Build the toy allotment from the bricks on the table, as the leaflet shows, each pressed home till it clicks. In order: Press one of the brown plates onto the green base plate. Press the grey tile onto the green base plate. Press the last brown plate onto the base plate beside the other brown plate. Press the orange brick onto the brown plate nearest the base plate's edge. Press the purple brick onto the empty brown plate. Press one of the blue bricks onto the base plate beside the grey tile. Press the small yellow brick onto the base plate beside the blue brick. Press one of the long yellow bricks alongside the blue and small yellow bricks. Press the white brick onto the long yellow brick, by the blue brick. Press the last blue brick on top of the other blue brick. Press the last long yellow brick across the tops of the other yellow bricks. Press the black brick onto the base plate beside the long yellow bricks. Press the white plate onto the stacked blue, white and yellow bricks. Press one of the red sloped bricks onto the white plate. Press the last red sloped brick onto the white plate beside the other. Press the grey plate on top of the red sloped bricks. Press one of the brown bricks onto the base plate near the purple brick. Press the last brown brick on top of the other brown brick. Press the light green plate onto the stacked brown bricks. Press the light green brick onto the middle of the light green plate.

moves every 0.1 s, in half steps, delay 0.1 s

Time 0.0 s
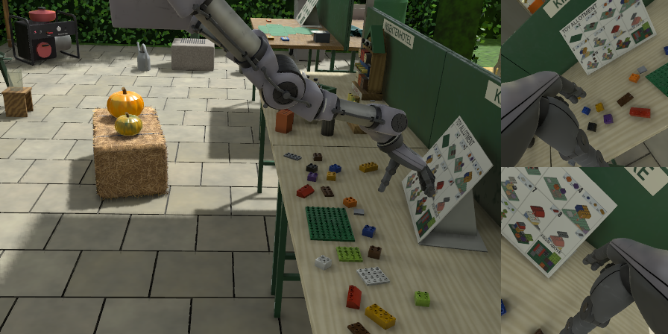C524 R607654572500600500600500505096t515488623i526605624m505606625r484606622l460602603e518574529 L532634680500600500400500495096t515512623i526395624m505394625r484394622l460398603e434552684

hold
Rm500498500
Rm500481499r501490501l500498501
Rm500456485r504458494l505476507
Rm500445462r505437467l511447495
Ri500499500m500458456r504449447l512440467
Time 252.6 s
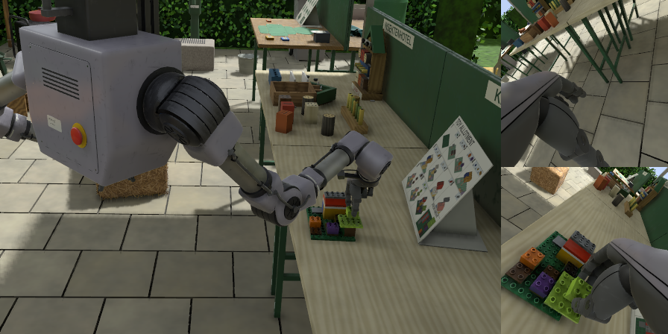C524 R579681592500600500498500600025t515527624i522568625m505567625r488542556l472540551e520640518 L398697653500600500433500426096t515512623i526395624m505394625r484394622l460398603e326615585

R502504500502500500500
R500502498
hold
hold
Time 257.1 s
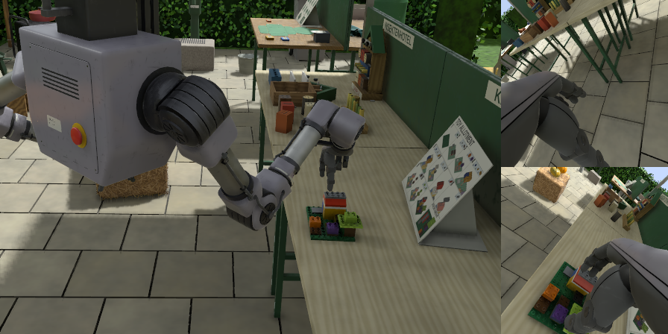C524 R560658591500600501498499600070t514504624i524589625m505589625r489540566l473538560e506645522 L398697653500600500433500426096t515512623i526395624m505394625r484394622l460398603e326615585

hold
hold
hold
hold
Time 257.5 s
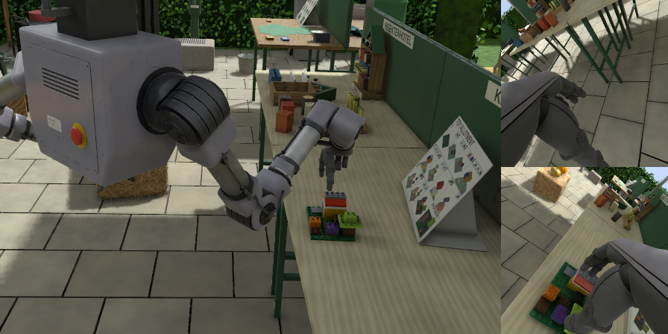C524 R559658591500600500498500600070t514504624i524589625m505589625r489540566l473538560e506645522 L398697653500600500433500426096t515512623i526395624m505394625r484394622l460398603e326615585

hold
hold
hold
hold
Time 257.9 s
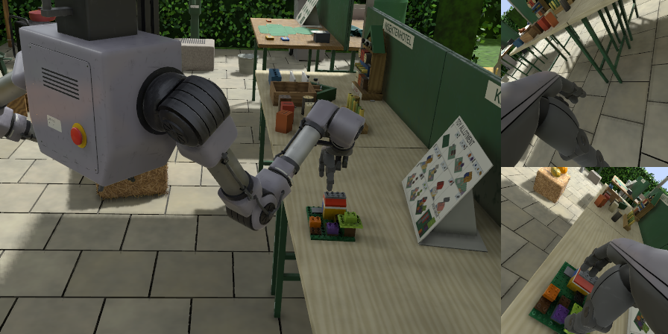C524 R559658591500600500498500600070t514504624i524589625m505589625r489540566l473538560e506645522 L398697653500600500433500426096t515512623i526395624m505394625r484394622l460398603e326615585

hold
hold
hold
hold
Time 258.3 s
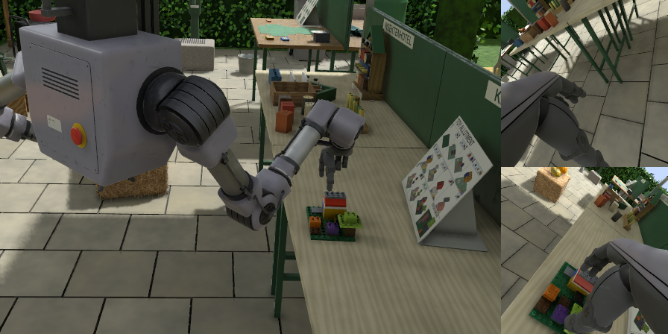C524 R559658591500600500498500600070t514504624i524589625m505589625r489540566l473538560e506645522 L398697653500600500433500426096t515512623i526395624m505394625r484394622l460398603e326615585

done
